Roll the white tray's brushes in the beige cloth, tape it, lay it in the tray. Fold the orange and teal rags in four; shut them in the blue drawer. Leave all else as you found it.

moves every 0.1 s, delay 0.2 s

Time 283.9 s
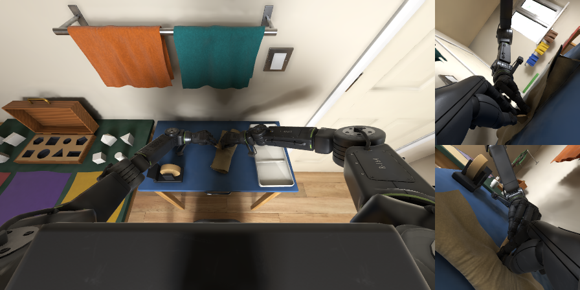C558 R509654346467594508409466522000t512540603i521541605m503536604r491536547l481535543e590578299 L497649348576565509435574516000t510467606i516459605m505460606r491464547l482465543e429604289 E500558

hold
R501501499501500501500
R501500499501500502500
R501498499501500504500
R500497499501500505500
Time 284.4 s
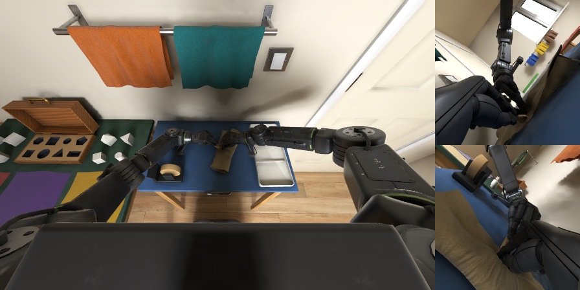C558 R509654346466594509409465522000t512542602i520540605m503536603r491536547l481535543e590578298 L497649348576565509435574516000t510467606i516459605m505460606r491464547l482465543e429604289 E500558

R498496499501500506500
R496497500501500505500
R495499500501500504500
R494502500
R495504500
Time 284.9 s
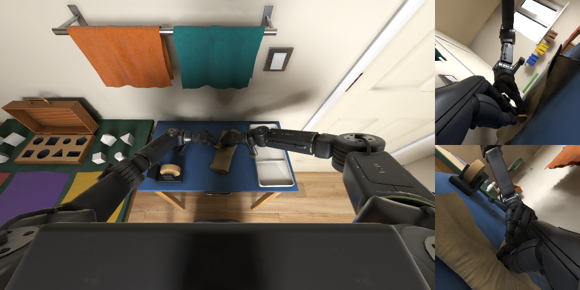C558 R507653346459591510412458521000t512542602i520540605m503536603r491536547l481535543e591582296 L497649348576565509435574516000t510467606i516459605m505460606r491464547l482465543e429604288 E500558

R497504500
hold
R500501499
hold
hold
hold
